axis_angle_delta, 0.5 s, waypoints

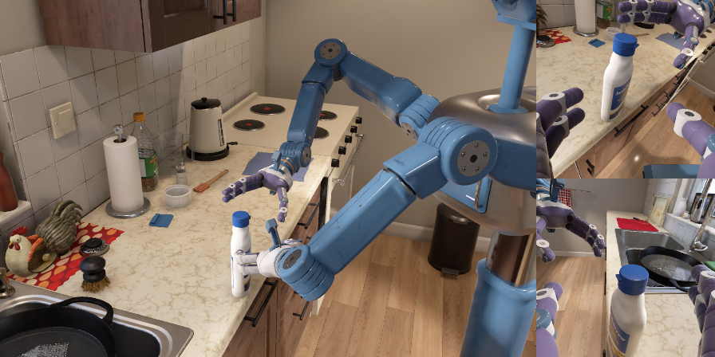R 578 -239 1135, 79 58 -21, 61 -77 16, 126, tips 0 -75 146, 12 74 147, -12 74 147. L 624 -86 1110, -11 -91 -40, -99 6 14, 85, tips 0 51 146, 12 -51 147, -12 -51 147. Camera 1001 684 1688, -40 -81 -43, -90 44 1

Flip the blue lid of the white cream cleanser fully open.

right position: -1.7 -0.4 -1.7; rotation: 0.23 0.59 -0.77 18.7; thumb: 0.0 0.0 0.0; index: 0.0 0.0 0.0; middle: 0.0 0.0 0.0
left position: 0.4 -3.2 -4.6; rotation: -0.49 -0.85 0.20 9.3; gripper: 8.5; thumb: 0.0 0.0 0.0; index: 0.0 0.0 0.0; middle: 0.0 0.0 0.0
